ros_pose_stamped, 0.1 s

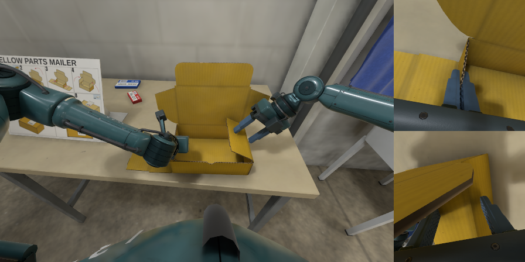R 490 -112 92, -3 61 -79, 6 -79 -61, 64. L 485 123 45, 76 4 -65, 5 -100 1, 2. Base. Head 6 44. Camera 110 8 460, 72 7 -69, 10 -99 0
right_pose: {position: {x: 0.4902, y: -0.1123, z: 0.0925}, orientation: {x: -0.946, y: -0.034, z: 0.006, w: 0.323}}
right_gripper: {position: 0.0635}
left_pose: {position: {x: 0.4851, y: 0.1235, z: 0.0448}, orientation: {x: -0.908, y: -0.026, z: -0.419, w: 0.009}}
left_gripper: {position: 0.0021}
base: {forward: 0.0000, left: 0.0000, turn_left: 0.000}
head: {pan: 0.104, tilt: 0.768}

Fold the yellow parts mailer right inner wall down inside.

right_pose: {position: {x: 0.4898, y: -0.1020, z: 0.0838}, orientation: {x: -0.969, y: -0.035, z: 0.005, w: 0.243}}
right_gripper: {position: 0.0636}
left_pose: {position: {x: 0.4832, y: 0.1250, z: 0.0340}, orientation: {x: -0.908, y: -0.026, z: -0.417, w: 0.009}}
left_gripper: {position: 0.0000}
